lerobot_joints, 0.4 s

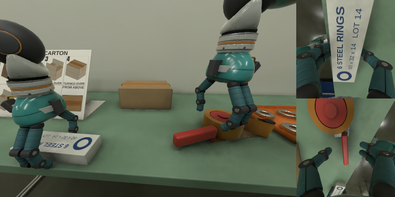R joints 96 71 -91 118 -85 72 57, 400 -212 95, 1 1 -100, -99 -14 -1, 70, tips 0 -44 145, 12 43 147, -12 43 147. L joints 86 60 -90 107 -92 70 53, 426 189 17, 0 0 -100, 97 -22 0, 71, tips 0 43 145, 12 -45 147, -12 -44 146. Torso joints 485. Base. Head -8 22. Camera 200 -13 230, 92 -13 -37, -14 -99 0
{"right_j1.pos": 95.9, "right_j2.pos": 70.8, "right_j3.pos": -91.2, "right_j4.pos": 117.5, "right_j5.pos": -84.7, "right_j6.pos": 72.0, "right_j7.pos": 57.0, "right_grip.pos": 55, "right_thumb_x.pos": 0.0, "right_thumb_y.pos": -44.0, "right_thumb_z.pos": 145.3, "right_index_x.pos": 11.5, "right_index_y.pos": 42.7, "right_index_z.pos": 146.6, "right_middle_x.pos": -11.5, "right_middle_y.pos": 42.8, "right_middle_z.pos": 146.5, "left_j1.pos": 86.5, "left_j2.pos": 60.1, "left_j3.pos": -90.4, "left_j4.pos": 107.5, "left_j5.pos": -92.5, "left_j6.pos": 69.6, "left_j7.pos": 52.6, "left_grip.pos": 56, "left_thumb_x.pos": 0.0, "left_thumb_y.pos": 43.4, "left_thumb_z.pos": 145.4, "left_index_x.pos": 11.5, "left_index_y.pos": -45.2, "left_index_z.pos": 146.6, "left_middle_x.pos": -11.5, "left_middle_y.pos": -44.1, "left_middle_z.pos": 146.4, "t1.pos": 485.5, "forward.pos": 0.0, "left.pos": 0.0, "turn_left.pos": 0.0, "pan.pos": -7.9, "tilt.pos": 22.0}

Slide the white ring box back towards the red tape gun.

{"right_j1.pos": 103.3, "right_j2.pos": 79.2, "right_j3.pos": -87.8, "right_j4.pos": 120.6, "right_j5.pos": -74.7, "right_j6.pos": 79.6, "right_j7.pos": 52.7, "right_grip.pos": 55, "right_thumb_x.pos": 0.0, "right_thumb_y.pos": -44.1, "right_thumb_z.pos": 145.3, "right_index_x.pos": 11.5, "right_index_y.pos": 43.2, "right_index_z.pos": 146.6, "right_middle_x.pos": -11.5, "right_middle_y.pos": 43.3, "right_middle_z.pos": 146.5, "left_j1.pos": 86.2, "left_j2.pos": 59.7, "left_j3.pos": -90.5, "left_j4.pos": 107.0, "left_j5.pos": -92.4, "left_j6.pos": 69.5, "left_j7.pos": 52.4, "left_grip.pos": 37, "left_thumb_x.pos": 0.0, "left_thumb_y.pos": 36.7, "left_thumb_z.pos": 145.5, "left_index_x.pos": 11.5, "left_index_y.pos": -33.8, "left_index_z.pos": 146.7, "left_middle_x.pos": -11.5, "left_middle_y.pos": -39.3, "left_middle_z.pos": 146.5, "t1.pos": 486.5, "forward.pos": 0.0, "left.pos": -0.1, "turn_left.pos": 0.0, "pan.pos": -7.9, "tilt.pos": 22.0}
